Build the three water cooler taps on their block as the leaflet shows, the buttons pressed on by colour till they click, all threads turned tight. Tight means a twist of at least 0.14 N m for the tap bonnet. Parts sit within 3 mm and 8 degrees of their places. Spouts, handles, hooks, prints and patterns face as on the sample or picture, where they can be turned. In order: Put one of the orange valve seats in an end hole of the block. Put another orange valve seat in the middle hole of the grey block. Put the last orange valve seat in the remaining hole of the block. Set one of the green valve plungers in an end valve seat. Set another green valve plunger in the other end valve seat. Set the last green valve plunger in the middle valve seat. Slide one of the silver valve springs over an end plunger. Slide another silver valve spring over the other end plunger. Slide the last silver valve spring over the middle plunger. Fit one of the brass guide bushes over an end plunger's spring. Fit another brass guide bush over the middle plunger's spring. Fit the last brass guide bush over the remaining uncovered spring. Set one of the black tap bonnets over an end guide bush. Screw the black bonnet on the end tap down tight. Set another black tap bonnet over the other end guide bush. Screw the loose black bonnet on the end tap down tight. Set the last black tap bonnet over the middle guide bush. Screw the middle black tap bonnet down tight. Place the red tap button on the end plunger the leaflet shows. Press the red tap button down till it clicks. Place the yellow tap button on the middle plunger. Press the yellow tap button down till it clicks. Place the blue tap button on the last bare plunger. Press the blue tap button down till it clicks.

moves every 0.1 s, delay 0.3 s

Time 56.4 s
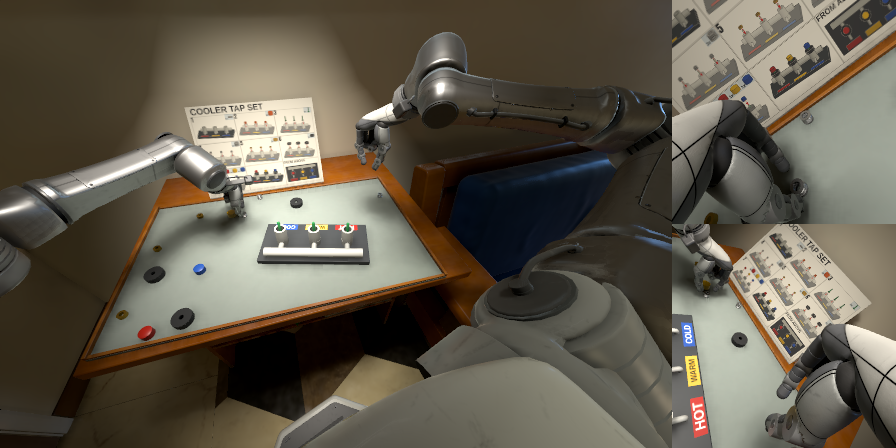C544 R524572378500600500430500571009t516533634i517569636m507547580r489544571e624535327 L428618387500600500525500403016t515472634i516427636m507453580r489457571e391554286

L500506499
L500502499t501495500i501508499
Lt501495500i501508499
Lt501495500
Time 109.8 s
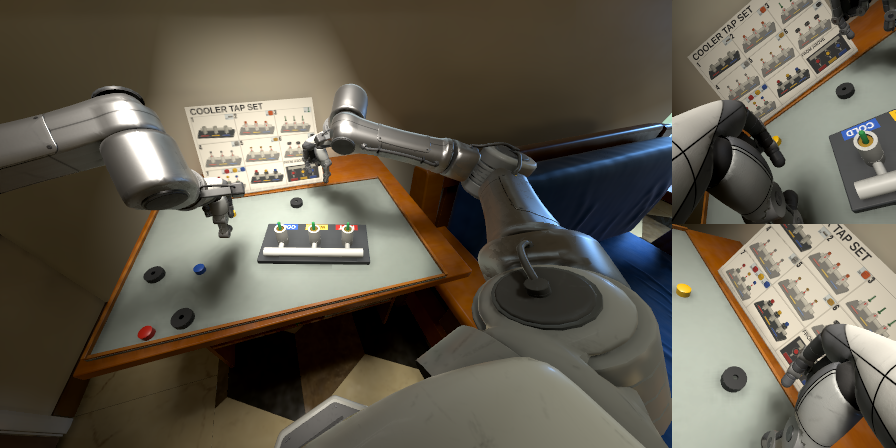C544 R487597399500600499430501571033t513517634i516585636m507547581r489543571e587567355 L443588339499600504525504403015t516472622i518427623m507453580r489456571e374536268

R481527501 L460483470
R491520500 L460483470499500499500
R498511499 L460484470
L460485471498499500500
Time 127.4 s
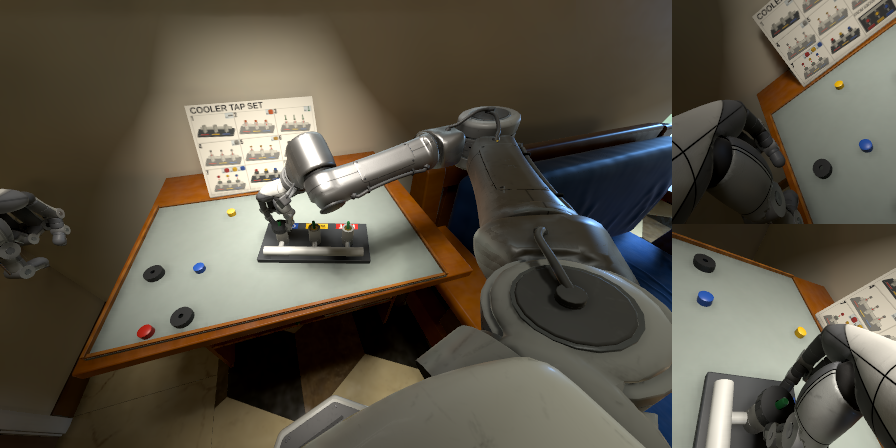C544 R467605356501600500417501556021t514524634i516576635m507547570r489545562e576550361 L395571304500600500525500403015t516472622i518427623m507453580r489456571e356528205

R500499499501529499500t500500499 Le499499502
R500499499501507499500t500501500i500501500e490495501
R501500499500481499500t500501500i500501500
R501498500500461500500t500498500i500503500
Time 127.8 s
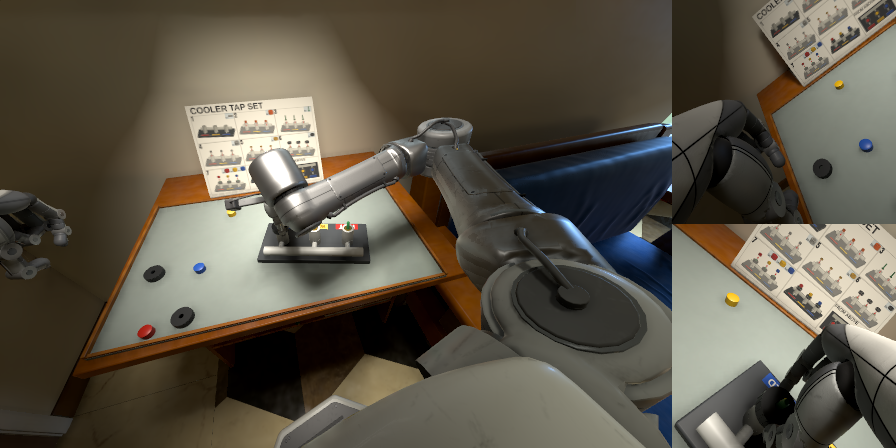C544 R467606356500600499476501597023t514522634i516576635m507547570r489545562e557556364 L395572304500600500525500403015t516472622i518427623m507453580r489456571e356528205

R502499499500452501500t500496500i500504500e547494494
R502499499500450501500
R501499499500449501500t500498500i500502500m500500502r500499502
R501499500499450501500t500501500m500500506r500499505
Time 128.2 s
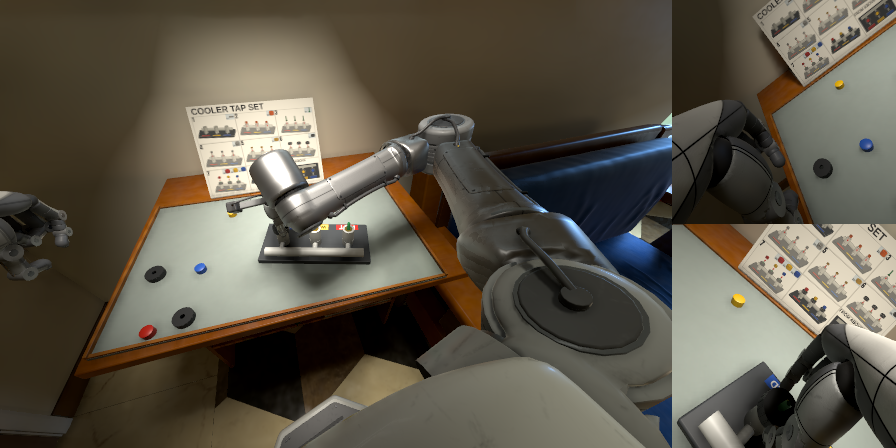C544 R467606356501600500456501590025t514521634i516578635m507547570r489545562e563554363 L395572304500600500525500403015t516472622i518427623m507453580r489456571e357529205

R501498500499452501500m500500507r500499506e517477495
R501498500499453502500m500500506r500499506
R501498500499455501500m500500504r500500504
R500499500500456501500
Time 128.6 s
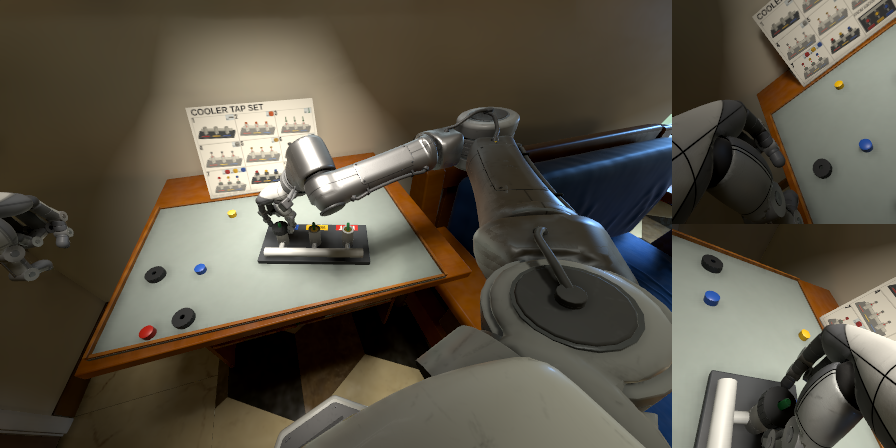C544 R467606355502600500407502536030t513518633i516582635m507547573r490544564e578549360 L395572304500600500525500403015t516472622i518427623m507453580r489456571e356529205

R499498499499455501500m500500502r500500501
R500498498499452500500
R501498497499450500500t500502501i500496500r500500501
R501498497499450500500t500504501i500495500
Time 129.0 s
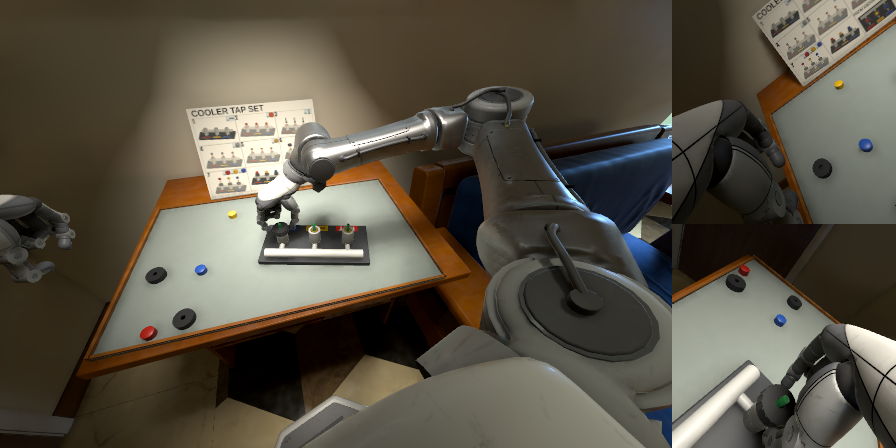C544 R467607356501600501405501469029t514520633i516582635m507547579r489544570e576541360 L395573304500600500525500403015t516472622i518427623m507453580r489456571e356529205

R500498498499461500500i500495500
R500499498499481499500t501505500i500494500
R501500499500506499500t500501500i500494500
R502500499500530499500t501506499i501494499m500500499r500500499e524492497
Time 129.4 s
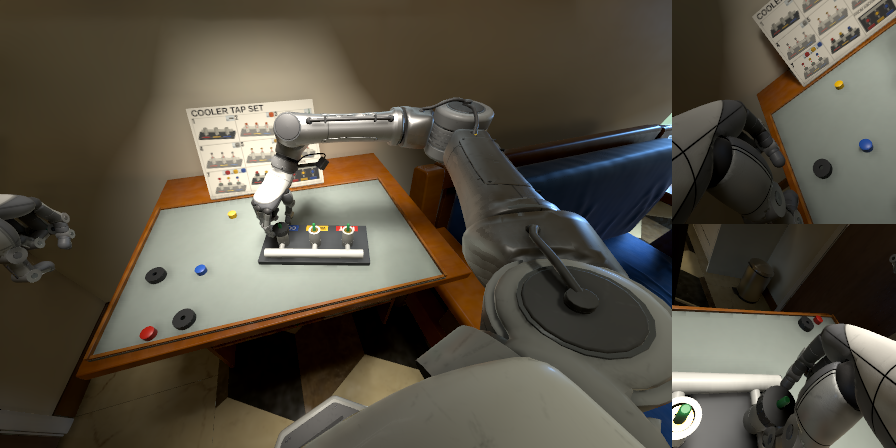C544 R467607355499600501450500413026t514521634i516579636m507547580r489543571e562548363 L395573304500600500525500403015t516472622i518427623m507453580r489456571e356529205

R502500500500545500500t501514497i502489497m500500497r500500497
R502499500500550500500t502520495i503484495m500500496
R502499500500549501500t501518496i502484496r500500497
R501500499500546501500t502518496i502482496m500500497r500500497
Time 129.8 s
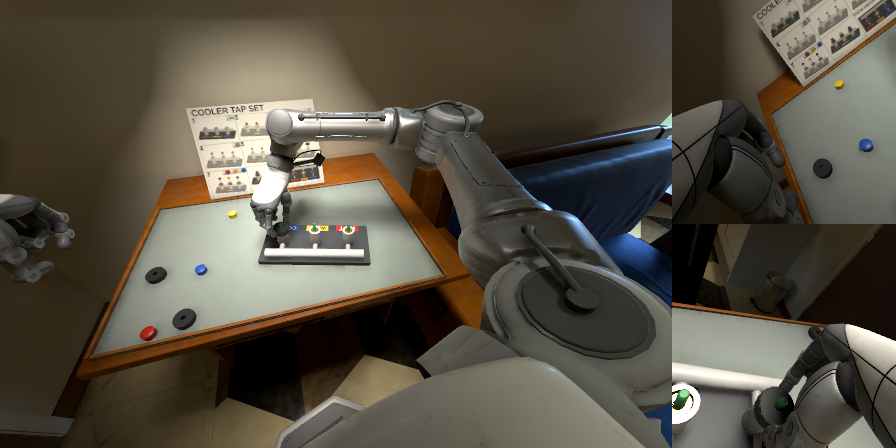C544 R467606355501600500447500415023t514522635i516576636m507547580r489544571e562547363 L395573304500600500525500403015t516472622i518427623m507453580r489456571e357529205

R501499498500544501500t501517496m500500497r500500497
R501499498501544501500t502517496m500500497r500500497e513518498
R501500498501545501500t502518496m500500497r500500497
R501500498501548501500t502518496m500500497r500501497
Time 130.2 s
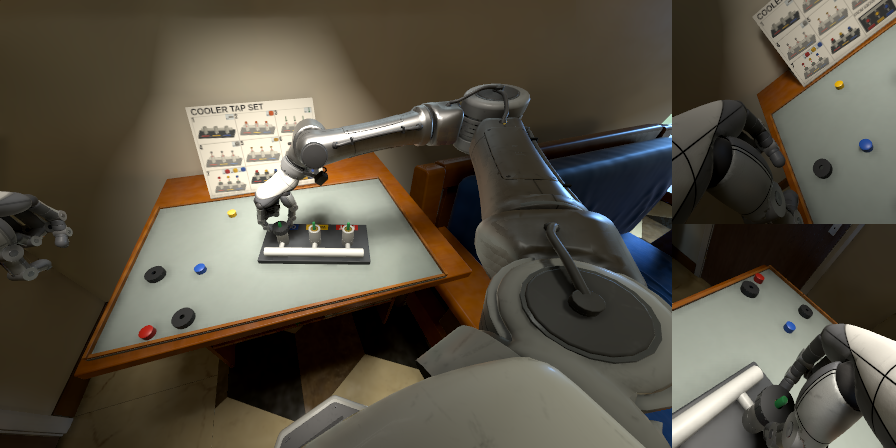C544 R467606356501600500404501472021t514525634i517576635m507547576r490544567e576540360 L395572304500600500525500403015t516472622i518427623m507453580r489456571e356529205

R500499498501550501500t502518496m500500497r500501497
R500499498501550501500t501517496m500500497
R500499499501550500500t501513497i501487497
R499500499500551500500t500505499i500496499m500500501r500500501e448509508
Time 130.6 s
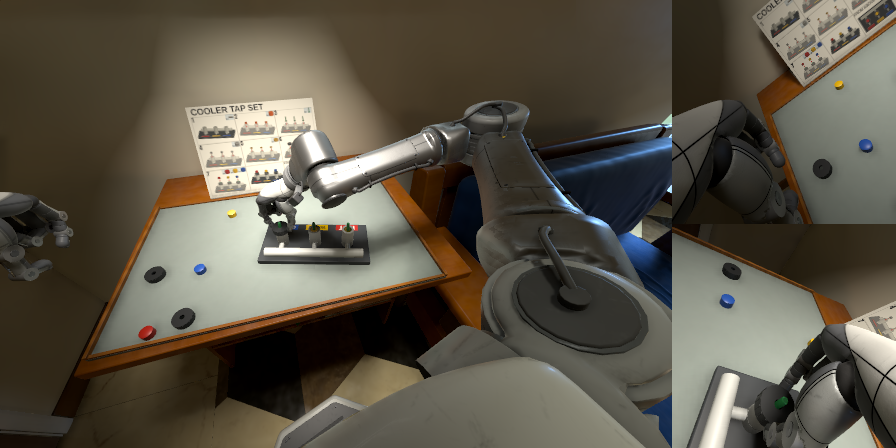C544 R467606356501600500408501539021t514525634i517576636m507547572r490544564e578548360 L395572304500600500525500403015t516472622i518427623m507453580r489456571e356529205

R499499499501547500500t500501500i500501500
R500499499501529499500t500501500
R500499499501507499500t500501500i500502500
R500499499501481499500t500500499
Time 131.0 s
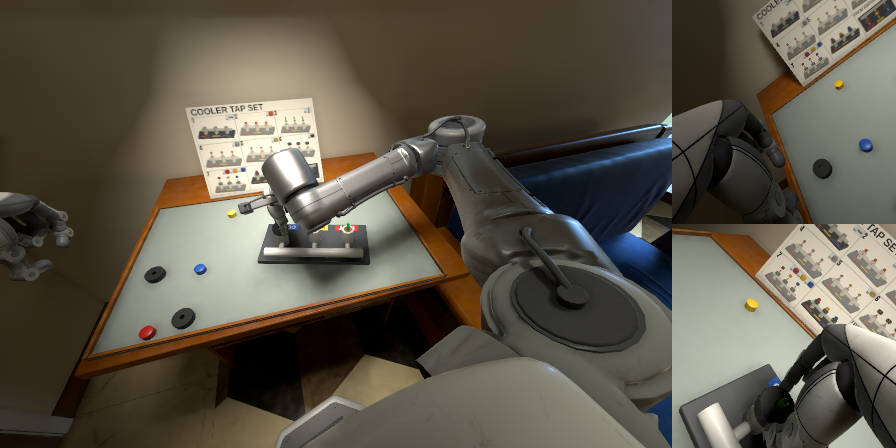C544 R467606356499600499461501592022t514523634i516576635m507547569r489545562e562555363 L395573304500600500525500403015t516472622i518427623m507453580r489456571e356529205

R500499499500461499500t500498500i501503500e537492497
R502499500500452500500t499497500i500505500m500500503r500499503
R502498500500449501500t499496500i500504500m500500506r500499505
R501498500500449501500t500499500m500500507r500499506e539486491 Le499500502
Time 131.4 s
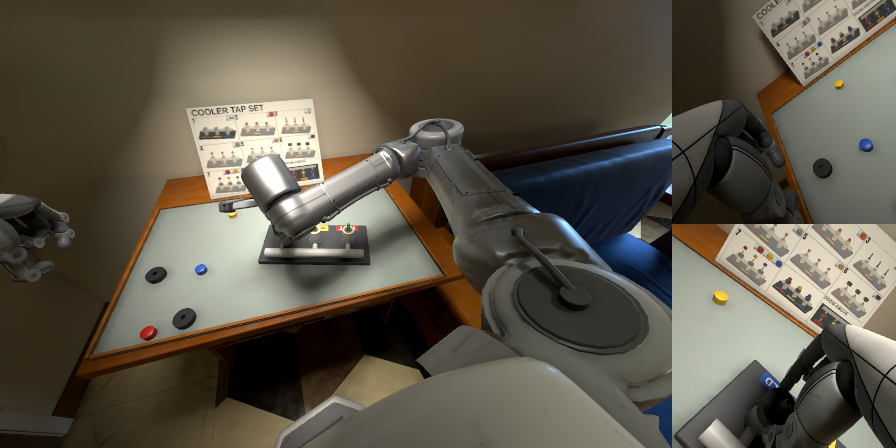C544 R467607356500600500472500596025t514522634i516578635m507547571r489545563e558556364 L395573304500600500525500403015t516472622i518427623m507453580r489456571e357529205

R501499499499450501500m500500505r500500505
R501498499499452501500m500500503
R501499500499454501500r500500502
R501499500499455501500m499500501
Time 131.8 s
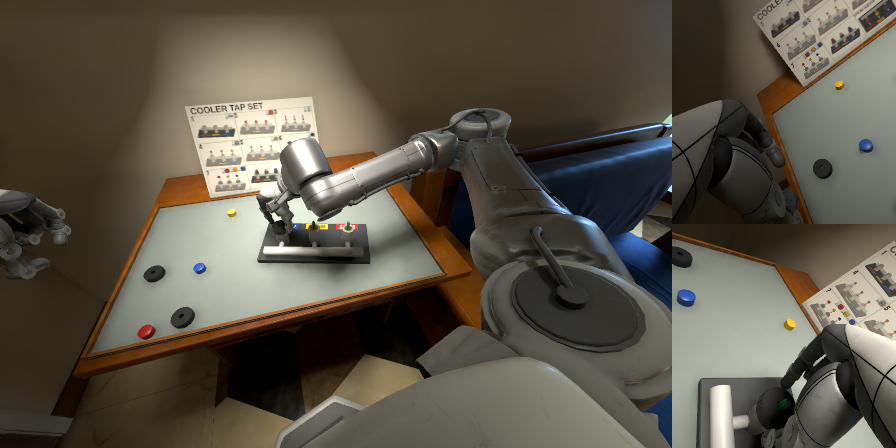C544 R467605356501600501415501552030t513518634i516582635m507547576r490543568e575550361 L395571304500600500525500403015t516472622i518427623m507453580r489456571e356529205

R500498500499456501500
R500497499499455501500
R500497498499452500500
R500498498499451500500t501503500i500496500
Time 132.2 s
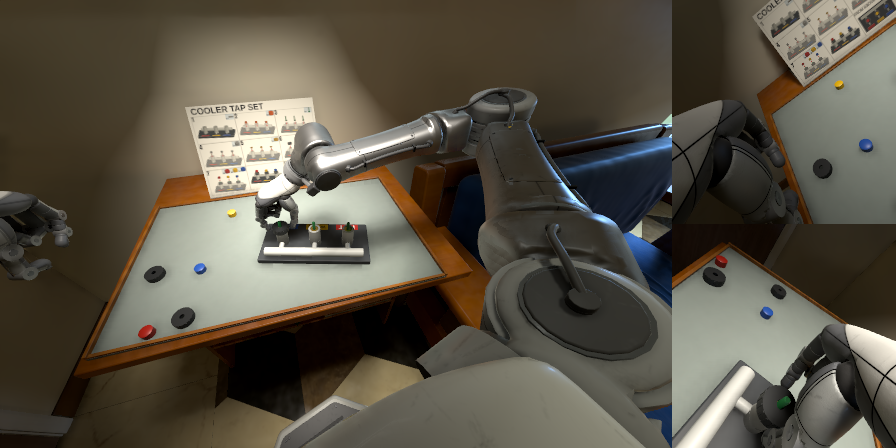C544 R467606356501600501401501484029t513519634i516583635m507547579r490543571e578541360 L395572304500600500525500403015t516472622i518427623m507453580r489456571e356529205

R500499498499450500500t501505500i500495500e455517508
R501499498499460499500i500495500
R501498498499480499500t501504500i500495500m500501501
R501499498t500499500i500495500
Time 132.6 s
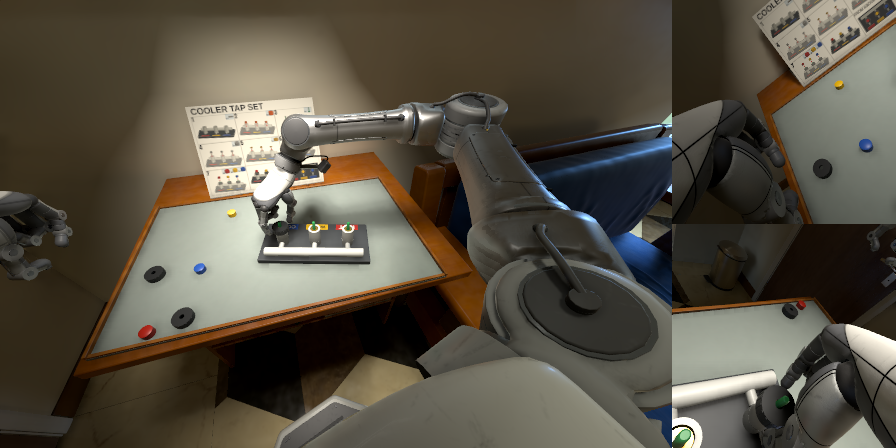C544 R467605356500600501435500424029t513519634i516582635m506547580r490543571e566545362 L395572304500600500525500403015t516472622i518427623m507453580r489456571e356529205

Rt500502499i500497499
Rt501509498i501492498m500500498r500500498
Rt501516497i501488497m500500496r500500497
R501499499500504500500t501516497i501487497r500500497
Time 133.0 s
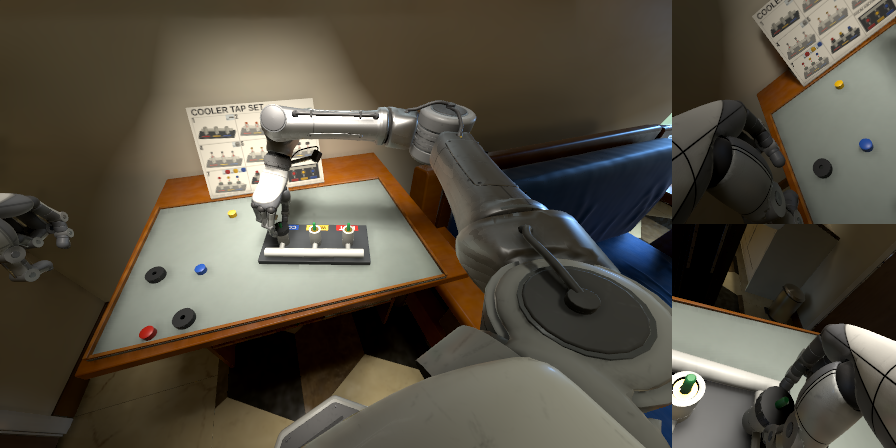C544 R467606355500600500466500406024t514522634i516577636m506547580r490543571e557549364 L395573304500600500525500403015t516472622i518427623m507453580r489456571e356529205

R501499499500521500500t501516497i501487497m500500497r500500497e518495498
R501499499501539500500t501517497i502485497m500500497r500500497
R502499500501548500500t501518496m500500497r500500497
R502499500500550501500t501518496m500500497r500500497e535483492
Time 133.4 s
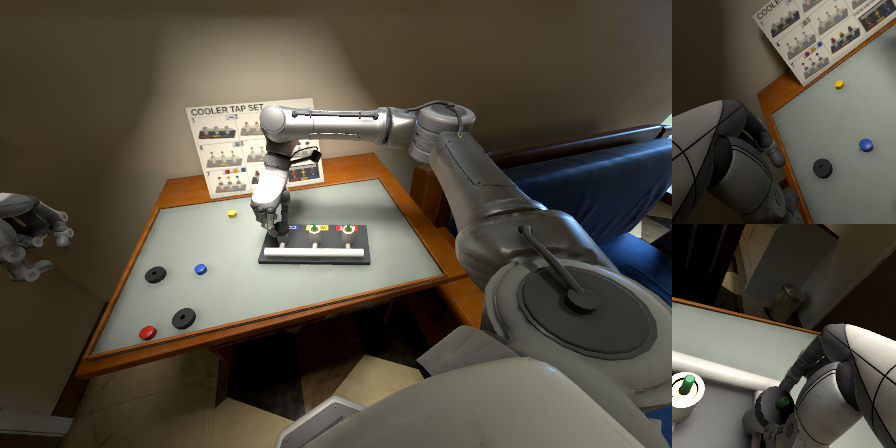C544 R467606355500600500464500407022t514523634i516576635m506547577r490543568e558548363 L395573304500600500525500403015t516472622i518427623m507453580r489456571e356529205

R501500500500548501500t501517496i502484496m500500497r500501497
R501500499500545501500t501516496m501500497r500501497
R501499498501544501500t501516496m501500497e517511496
R501499498501545501500t501516496m500501497r500501498
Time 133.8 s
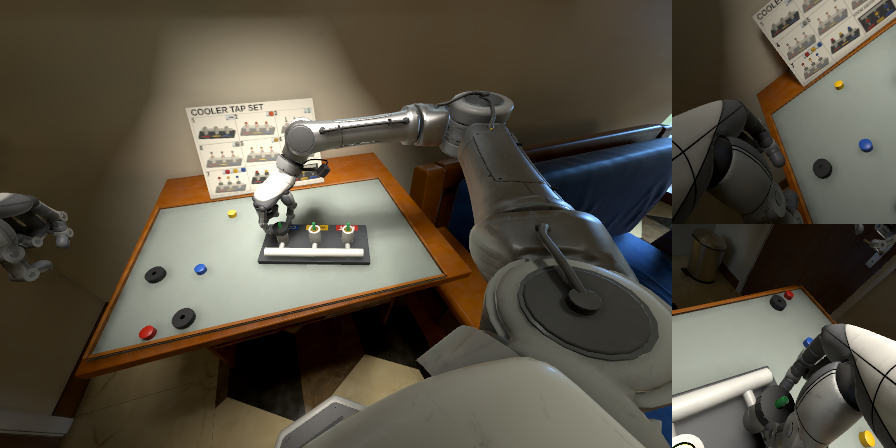C544 R467606356501600500414501449021t514525634i517576635m506547573r490543565e572542361 L395573304500600500525500403015t516472622i518427623m507453580r489456571e356529205

R501499498501547502500t501517496
R500499498501548501500t501517496m500501498r499501499
R500499499501549501500t501517496r499502499
R500499499501550500500t501517496
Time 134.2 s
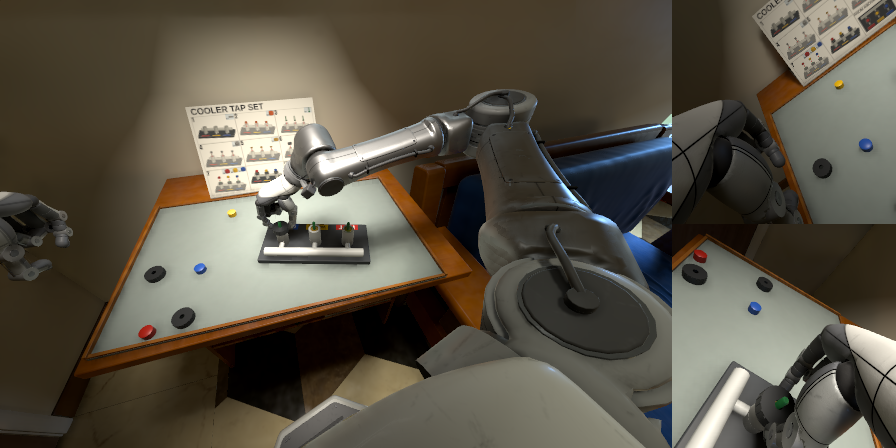C544 R467605356502600500401502514021t514524634i516576635m507547569r490545562e579543359 L395572304500600500525500403015t516472622i518427623m507453580r489456571e356529205

R499499499501551500500t500508499i501492499r501500500
R499499499501550500500t500499500i499500500m500500501
R500499499501539499500i500501500
R500499499501519499500i500501500r500499500
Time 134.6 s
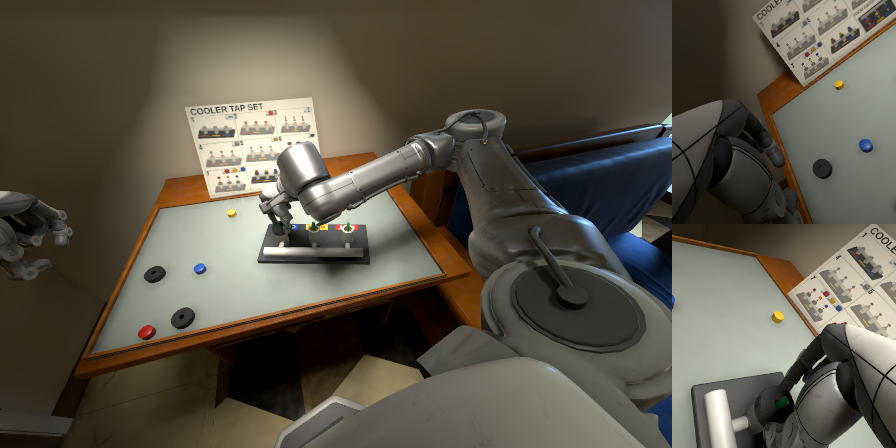C544 R467606356500600499436501577022t514524634i516576635m507548567r489547560e570552362 L395572304500600500525500403015t516472622i518427623m507453580r489456571e356529205

R500499499501494499500t500501500i500501500
R501499500500469499500t500500499i500501500e528493498
R502499500500455500500t500498500i501504500
R502499500500450501500t500497500
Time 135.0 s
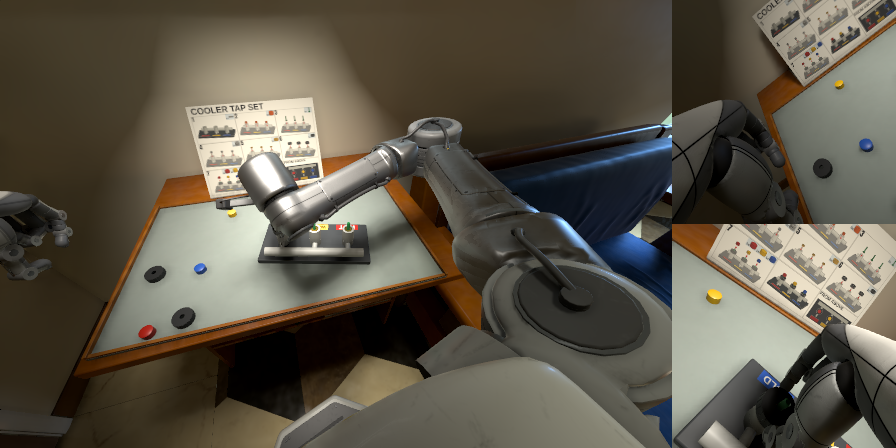C544 R467606356499600500485500599025t514522634i516577635m507548568r490546561e555556364 L395572304500600500525500403015t516472622i518427623m507453580r489456571e357529205

R501499499500450501500i500502500e542488492
R501498499500450501500t500499500m500499505r500499505
R501498499499451501500i499500500m500500506r500499506
R501498500499453501500i500501500m500500506r500500507
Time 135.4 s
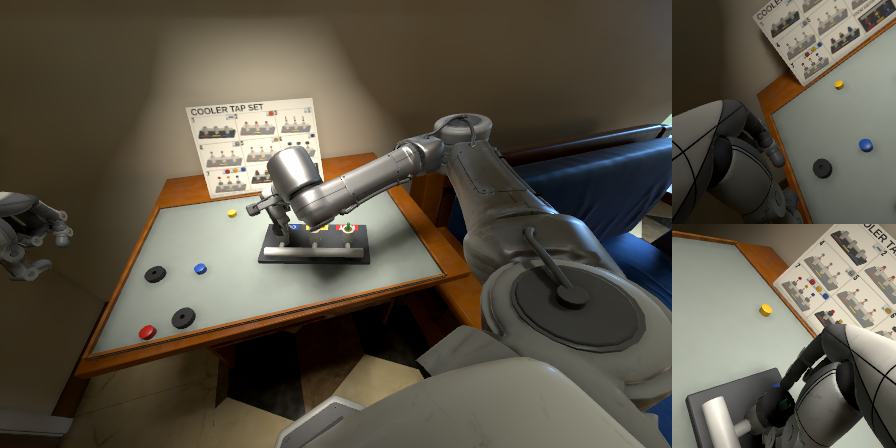C544 R467606356501600500433501574029t514520634i517581635m507548568r489545560e570553362 L395572304500600500525500403015t516472622i518427623m507453580r489456571e356529205

R501498501499454501500m499500506r500499506
R500498501499456501500m499499505
R500498499499456501500m500499504r500499503
R500498498499454501500
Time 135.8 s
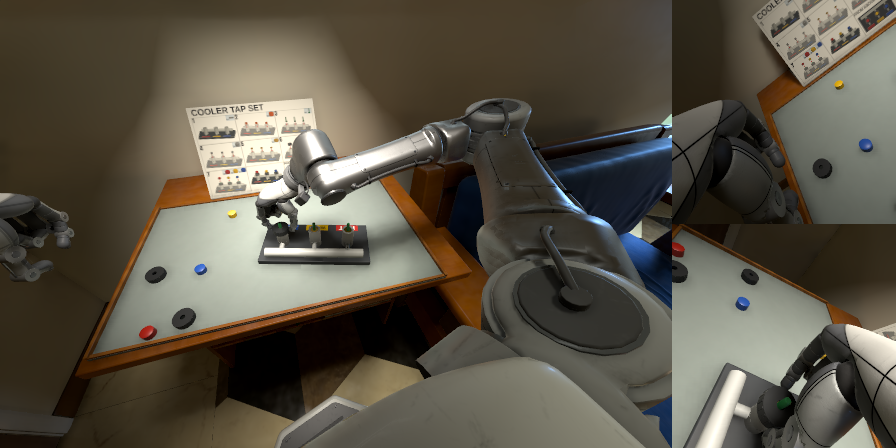C544 R467607355502600501400501510029t513519634i516581635m507548574r490544566e579545360 L395573304500600500525500403015t516472622i518427623m507453580r489456571e356529205

R500498498499451500500t500501500i500498500
R500498498499450500500t501505500i500495500m500500501
R500498497499453500500
R500498497499470499500i500495500
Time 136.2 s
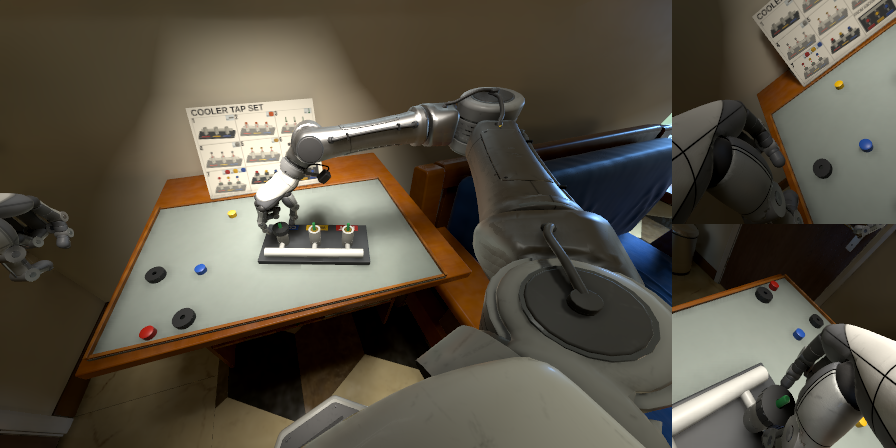C544 R467607356500600501416501445029t513519634i516582635m507547579r490543571e572543361 L395573304500600500525500403015t516472622i518427623m507453580r489456571e356529205

R501499498499493499500t500499500i500495500
R501499499500519499500i500499500e514494498
R501499499500539499500t500507499i500494499m500500499r500500499
R502499500500548500500t501514498i501488497m500500497r500500497
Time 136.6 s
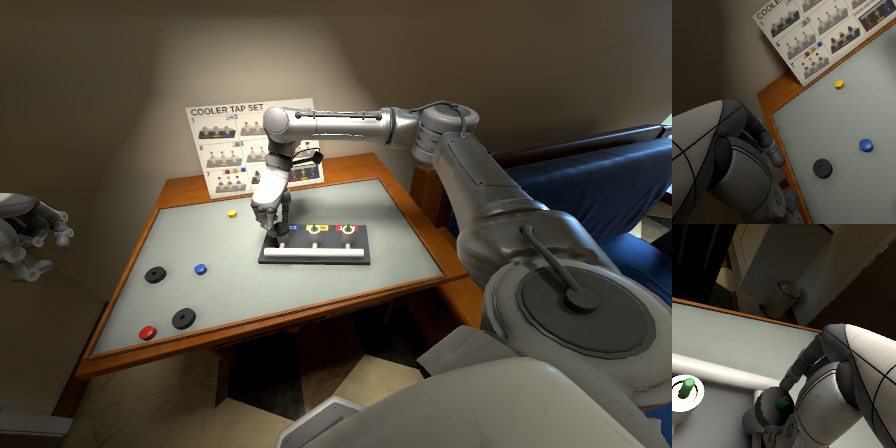C544 R467606355499600500464500407024t514522634i517578635m507547580r490543571e558549363 L395573304500600500525500403015t516472622i518427623m507453580r489456571e357529205

R502499501501550501500t501518497i502483496m500500496e535482492
R501499500501548501500t501516497r500500497
R501500499500545501500t501516496i502482495m500500497r500500497
R501500499500544501500t501516496m500500497r500500497e517512496
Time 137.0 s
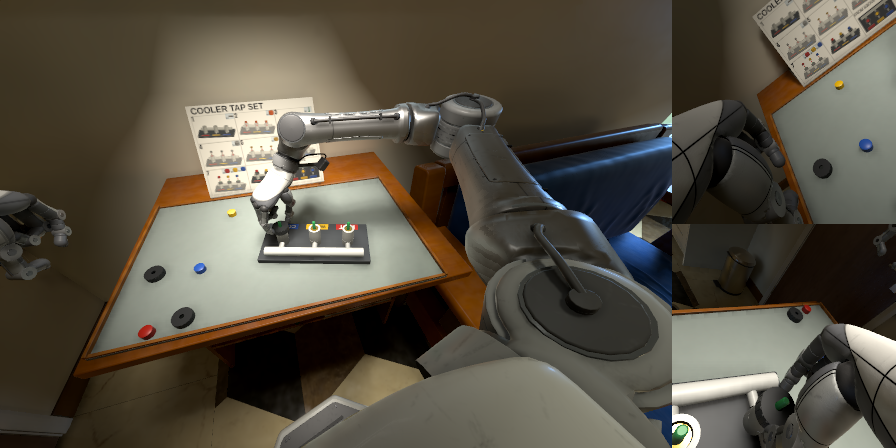C544 R467605355501600500425501434022t514523634i516576635m507547579r490543570e569544362 L395572304500600500525500403015t516472622i518427623m507453580r489456571e356529205

R501499499500545501500t501516496m500500497r500500497
R501499499501547501500t501517497i502483496m500500497r500501497e500529503
R501499499501548501500t501516497m500500497r500501497
R501499499501550501500t501516497m500500497r500501497
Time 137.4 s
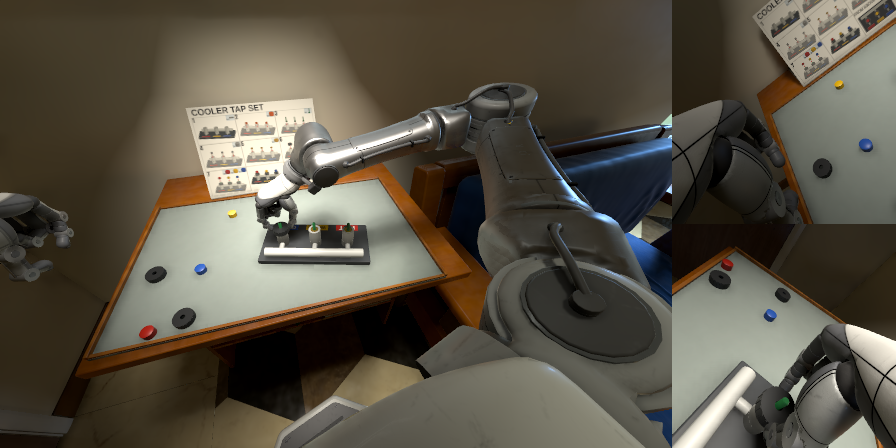C544 R467606356502600500400502497021t514524634i516575635m507547575r490543566e579541360 L395572304500600500525500403015t516472622i518427623m507453580r489456571e356529205

R500500499501551501500t501516496m500500497
R500499500501551500500t500508498i501491498m500500499r500500499e452509509
R500499500501550499500t500501500i500501500m500500502r500500502
R500499499501539499500t500499500
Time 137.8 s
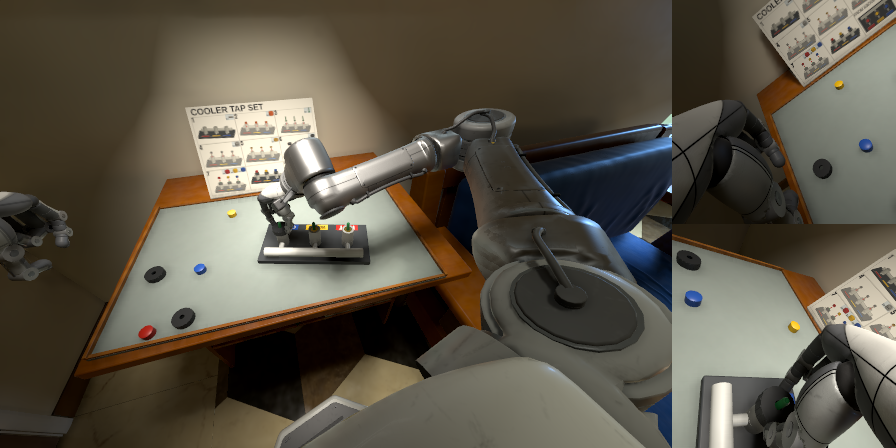C544 R467606356500600499423501563021t514525634i516576635m507547571r490544562e574551361 L395572304500600500525500403015t516472622i518427623m507453580r489456571e356529205

R501499499502519499500i500501500
R501499500501494499500i500501500
R501499500500470500500t500499500i500501500
R502499499500455500500t499496500i500504500e545491495
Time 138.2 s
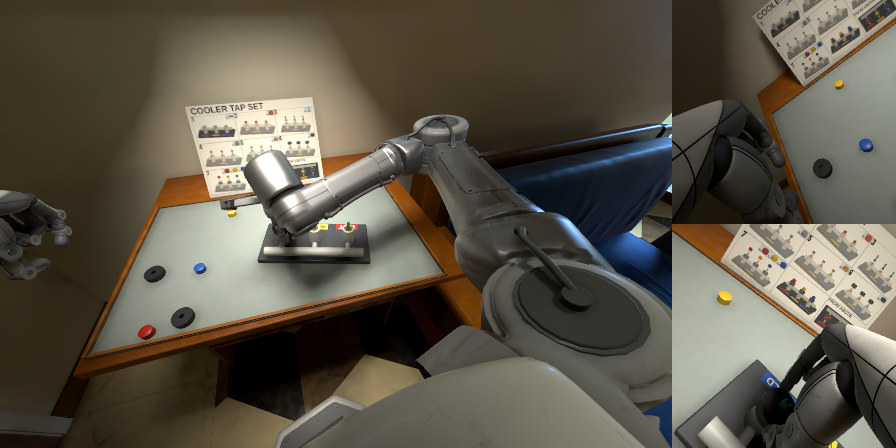C544 R467605356499600499481501598024t514522634i516577635m507547571r490544563e556555364 L395572304500600500525500403015t516472622i518427623m507453580r489456571e357529205

R502499499500450500500
R501498500500450501500t500498500m500500501
R501499500500450501500m500500504r500499504
R501499500499450501500t500501500i500501500m500500506r500499506e521479493
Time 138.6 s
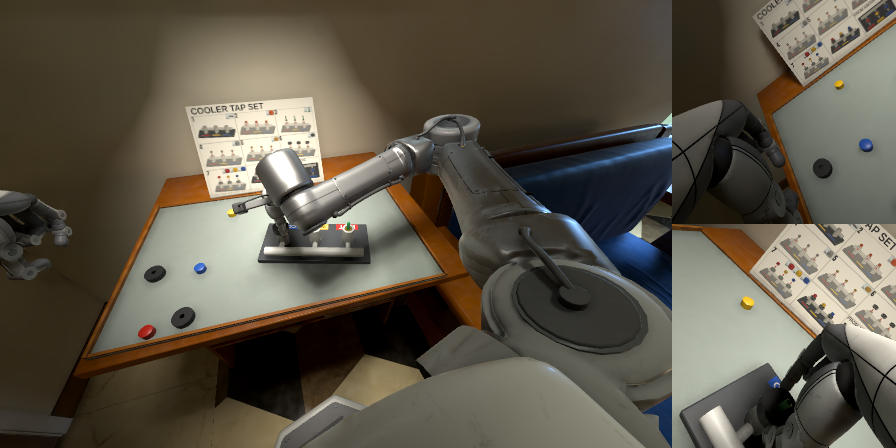C544 R467606356501600500448501585026t514521634i516579635m507547572r490545563e565553363 L395572304500600500525500403015t516472622i518427623m507453580r489456571e356529205

R500498500499453502500m500500506r500499506
R500497500499455502500
R501497501499456501500m500500502r500500502
R501498500500456501500
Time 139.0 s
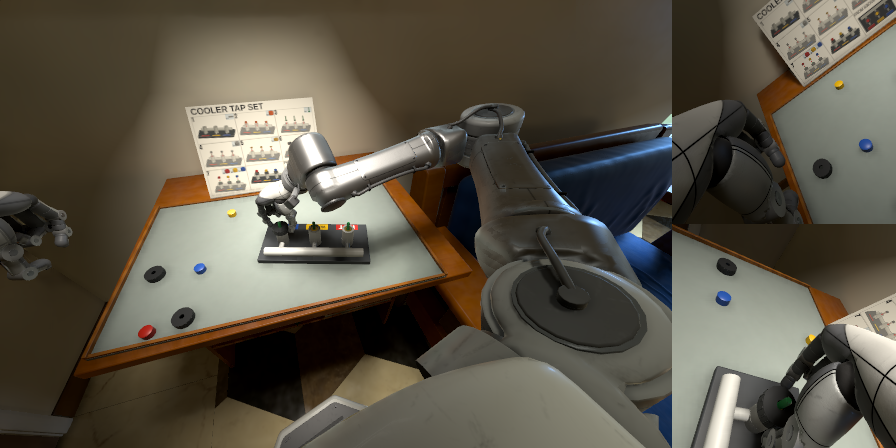C544 R467606355502600500404502526029t513519634i516582635m507547576r490544567e578546360 L395572304500600500525500403015t516472622i518427623m507453580r489456571e356529205

R500498498499453501500m500500501
R500498497499451500500t500502500i500498500
R500498498499450500500t501505500i500495500e457516509
R500498498499453499500i500495500
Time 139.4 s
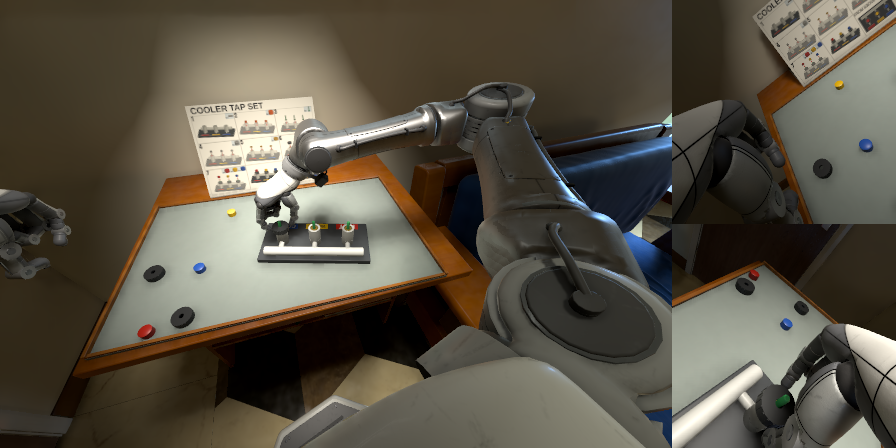C544 R467605356500600501408501461029t513519634i516582635m507547579r490543571e575540360 L395571304500600500525500403015t516472622i518427623m507453580r489456571e356529205

R500498498499470499500t501505500i500495500
R500499498500492499500t500499500i500499500
R501499499500519500500t500506499i501493499m500500499
R501499499500540500500t501513497i502487497m500500497r500500497e532490496
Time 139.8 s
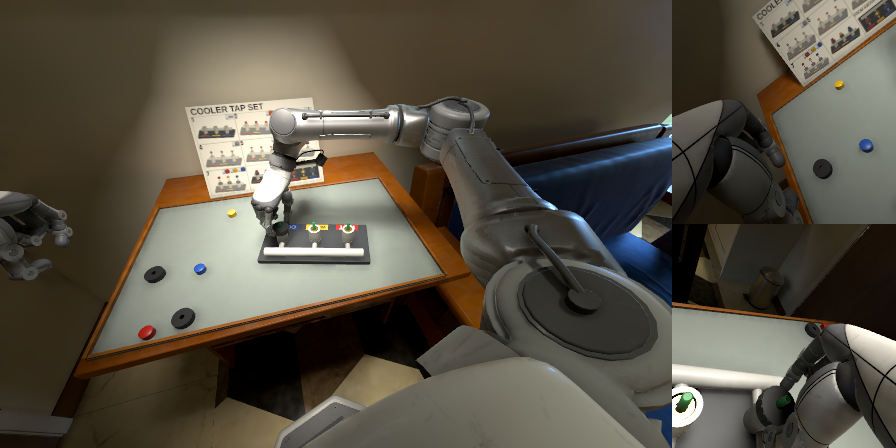C544 R467606355499600500457500410024t514523634i516579636m507547580r490543571e560547363 L395572304500600500525500403015t516472622i518427623m507453580r489456571e356529205

R502499500500549500500t501518496i502484496m500500496
R502499500500549500500t501517496r500500497
R502499499501547501500t501518496i502483496m500500497r500500497
R502499498501545501500t501517496m500500497r500500497
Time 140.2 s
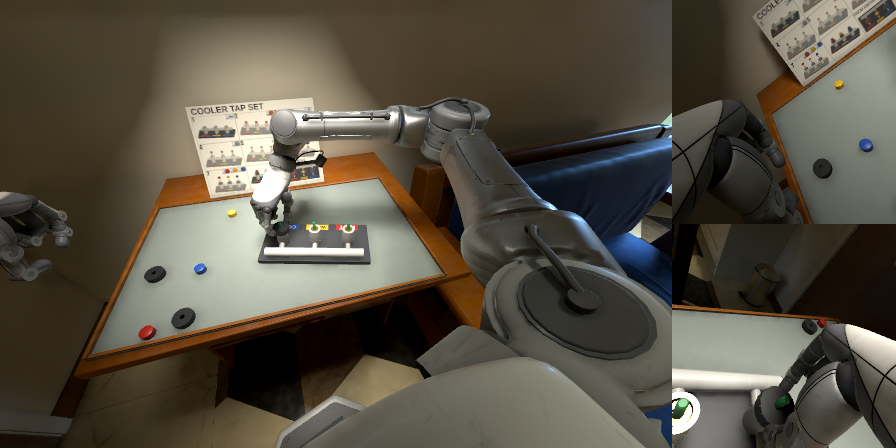C544 R467606355501600500439500421022t514523634i517576635m507547579r490543570e565546363 L395572304500600500525500403015t516472622i518427623m507453580r489456571e356529205

R501499498500544501500t501517496m500500497r500500497e516512497
R501499498500545502500t501517496m500500497r500501497
R501499498501547502500t501517496m500500497r500501497
R500499498501548501500t501517496m500500497r500501497
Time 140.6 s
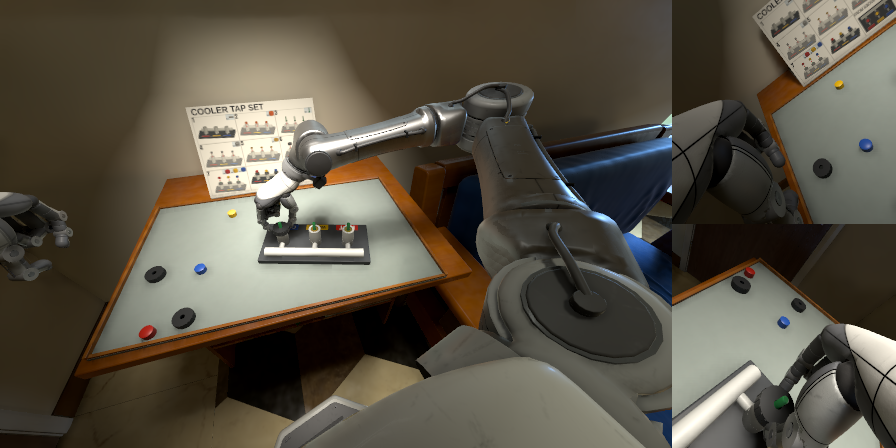C544 R467606356502600501402502480021t514525634i517576635m507547574r490543566e577539360 L395572304500600500525500403015t516472622i518427623m507453580r489456571e356529205

R500499498500550500500t501517497m500500497
R500499498500551500500t501517496m500501498r499501498e461515509
R499499498501551500500t501509498i501492498m500501500r500501500
R499499499501550499500t500500499i500500501m500500502r500500501e446509507
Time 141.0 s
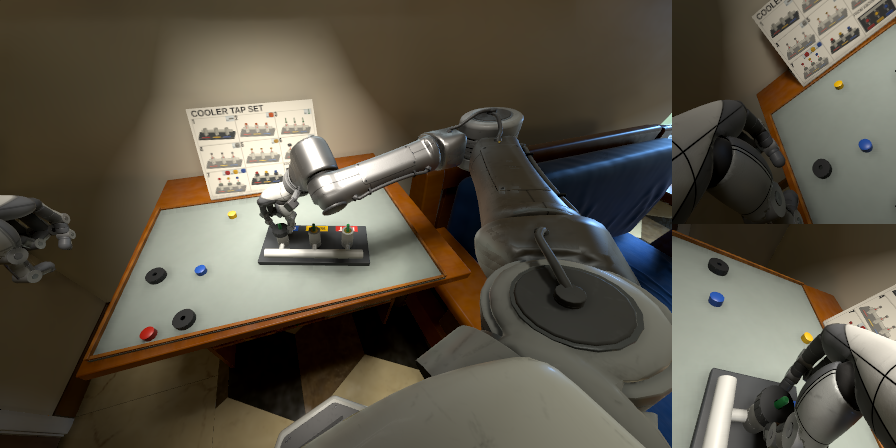C544 R467607356500600500412501548021t514524634i517576635m507547571r490544562e577551360 L395573304500600500525500403015t516472622i518427623m507453580r489456571e356529205

R499498499501539499500i500501500
R500498499502519499500t500501500i500501500
R500499499t500501500i500501499
Rt500500501i500501500
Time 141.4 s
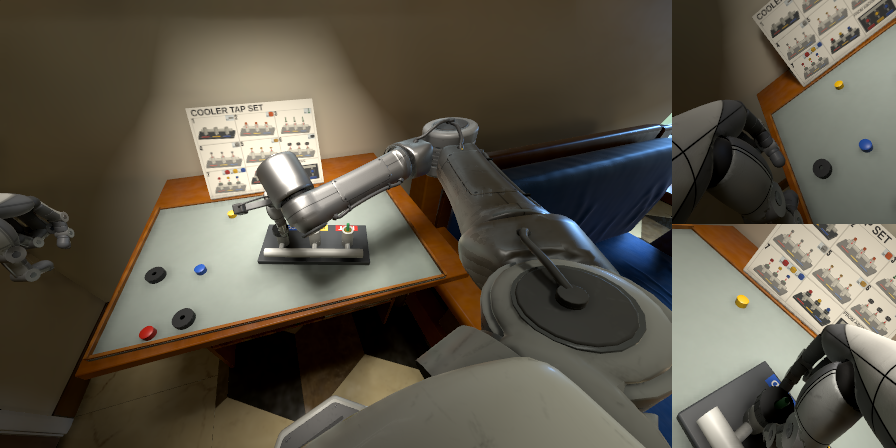C544 R467607356499600499469501595023t514523634i517576635m507548570r489545561e559556363 L395573304500600500525500403015t516472622i518427623m507453580r489456571e356529205

Rt499498500i500504500
hold
R501499500500489500500t499498499i500502500
R501499499499469500500t500499500i500501500m500500503r500499503e532493498
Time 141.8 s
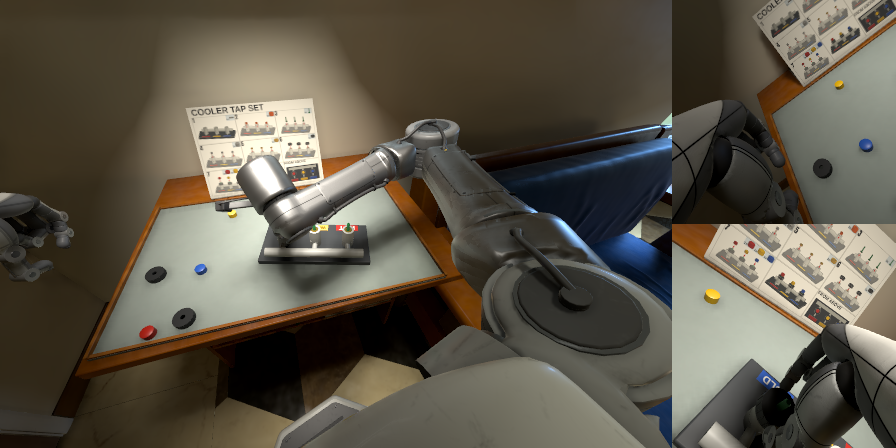C544 R467606356500600501485499599025t514521634i516578635m507547571r489545562e554556364 L395573304500600500525500403015t516472622i518427623m507453580r489456571e356529205

R502499499499455500500m500500506r500499506
R502498499500450501500m500500507r500499506
R502498500500449501500t500501500m500500505r500499505e544489492
R501499500499450501500m500500503r500500504
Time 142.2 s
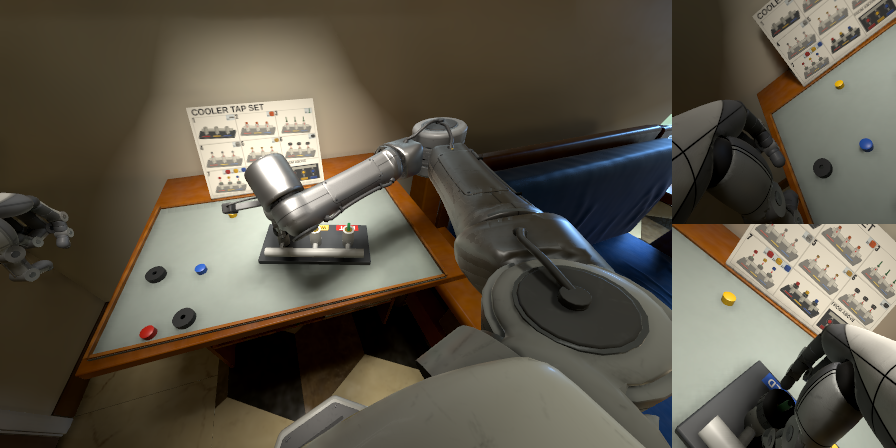C544 R467606356501600500465500593029t513519634i516581635m507547572r489545563e560555363 L395573304500600500525500403015t516472622i518427623m507453580r489456571e357529205

R501499499499451502500
R501499499499452502500m500500501
R501498500499455501500
R501498501499456501500
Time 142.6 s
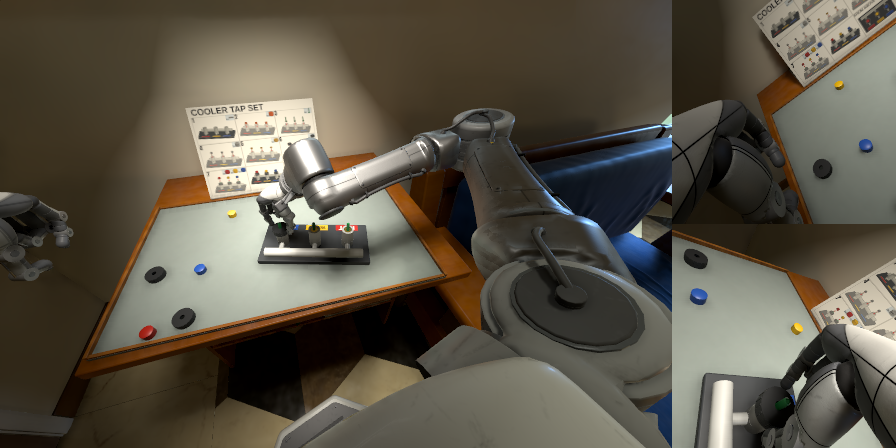C544 R467607356502600500410502544029t513519634i516582635m507547579r489543570e577550360 L395572304500600500525500403015t516472622i518427623m507453580r489456571e356529205

R500498500500456501500
R500497498499454501500
R500498497499451500500t500501500i500499500
R500498497499450500500t501505500i500495500
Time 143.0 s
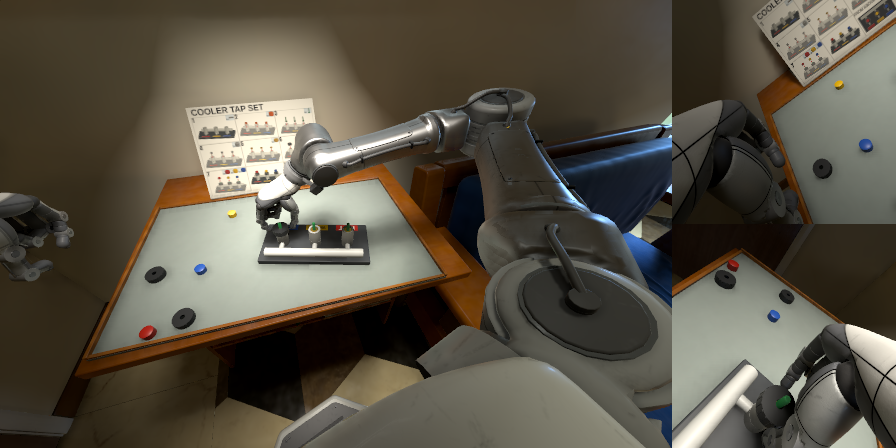C544 R467607356501600501403501476029t513519634i516582635m507547580r489544571e577541360 L395573304500600500525500403015t516472622i518427623m507453580r489456571e356529205

R500498498499453500500e456512506
R501498498499470499500i500495500
R501498498500493499500t500499500i500499500
R501499499500519499500t500506499i500494499r500500499
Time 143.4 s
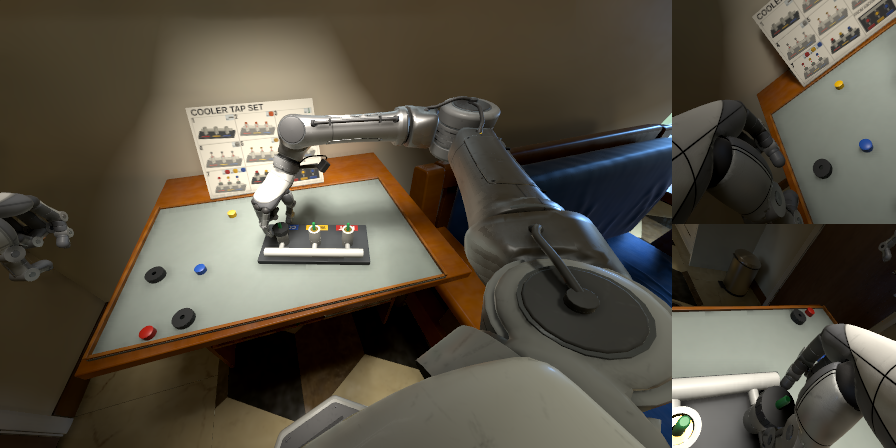C544 R467606355499600501442500419027t514521634i516580635m507547580r489544571e564547363 L395573304500600500525500403015t516472622i518427623m507453580r489456571e356529205

R501499499500539500500t501514497i501488497m500500497r500500497
R502499500500548500500t501518496i502484496e539484493
R502500500500550500500t501517496m500500496r500500497
R501499500501548501500t501517497i502484496m500500497r500500497
